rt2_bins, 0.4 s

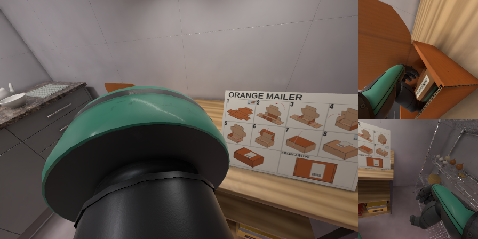R 442 -242 941, -5 36 -93, 92 37 9, 45, tips 15 17 124, 21 77 126, 4 77 125, -12 77 122, -27 80 109. L -122 706 825, -41 38 -83, -62 -79 -6, 74, tips 15 -2 124, 21 -91 126, 4 -92 125, -12 -92 122, -27 -93 108. Base. Head 76 36. Camera 81 85 1297, 11 78 -61, 96 -24 -13

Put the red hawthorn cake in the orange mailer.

0 128 128 128 128 128 128 136 128 128 128 128 128 128 128 128 128 128 128 128 128 128 128 125 123 164 134 123 128 58 128 128 128 128 128 128 128 128 128 128 128 128 128 128 128 128 128 128 128 128
